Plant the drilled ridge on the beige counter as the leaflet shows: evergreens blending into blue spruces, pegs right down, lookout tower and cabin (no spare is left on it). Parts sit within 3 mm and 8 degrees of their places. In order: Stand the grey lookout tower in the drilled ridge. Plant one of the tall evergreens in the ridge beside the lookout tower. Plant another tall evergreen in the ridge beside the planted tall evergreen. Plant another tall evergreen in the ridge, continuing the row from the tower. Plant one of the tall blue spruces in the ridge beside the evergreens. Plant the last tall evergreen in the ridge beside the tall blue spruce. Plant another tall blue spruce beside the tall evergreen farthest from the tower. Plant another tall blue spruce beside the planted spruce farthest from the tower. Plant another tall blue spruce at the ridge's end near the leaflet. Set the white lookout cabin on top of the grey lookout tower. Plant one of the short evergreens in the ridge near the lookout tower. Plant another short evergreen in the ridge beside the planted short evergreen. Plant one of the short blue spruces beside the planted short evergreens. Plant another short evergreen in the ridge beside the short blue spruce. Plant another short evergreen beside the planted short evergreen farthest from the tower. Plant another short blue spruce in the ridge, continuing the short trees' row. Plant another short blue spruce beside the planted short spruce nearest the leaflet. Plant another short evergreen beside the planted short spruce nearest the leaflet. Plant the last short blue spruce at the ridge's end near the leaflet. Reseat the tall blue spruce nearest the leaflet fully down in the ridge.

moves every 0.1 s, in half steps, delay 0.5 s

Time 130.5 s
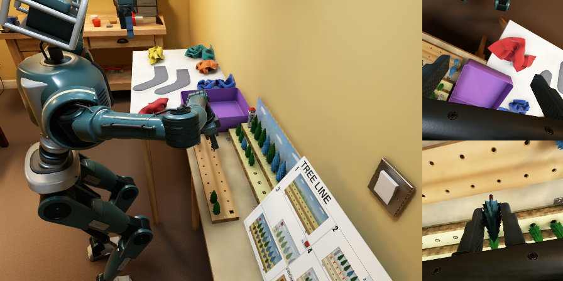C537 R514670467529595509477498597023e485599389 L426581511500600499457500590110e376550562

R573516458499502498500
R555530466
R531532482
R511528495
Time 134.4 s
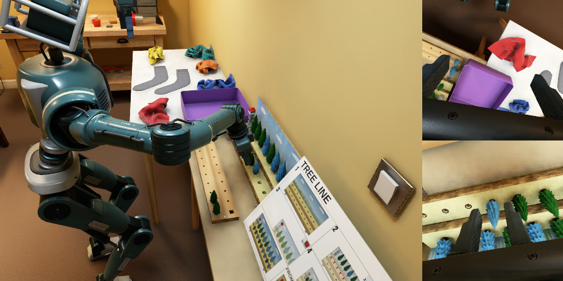C537 R533667448531595509478498597031e480600378 L426581511500600499457500590110e376551562

R430502584500498500500
R432506584
R433516582501498502500
R440526572501498502500
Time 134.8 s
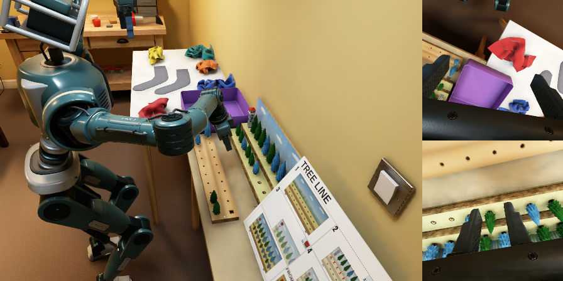C537 R516663464530595509477498597031e484597388 L426581512500600499457500590110e376551562

R449536560
R469536537500498500500
R489530514e502508521
R497516504
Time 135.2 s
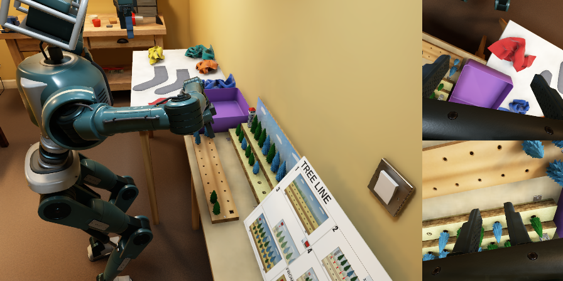C537 R501664482530595509476498597031e488594406 L426581512500600499457500590110e376550562

R500506500
hold
hold
R500516500
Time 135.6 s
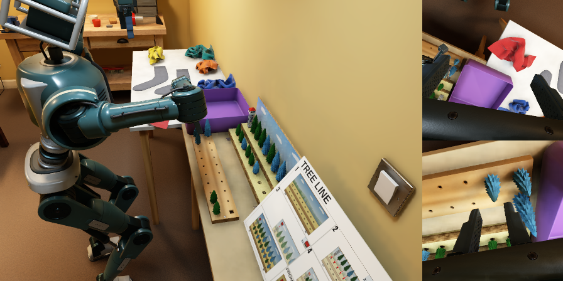C537 R492672493529595509475499597031e489597417 L426581512500600499457500590110e376550562

R500534500
R500542500
R500540500502500499497
R500534500
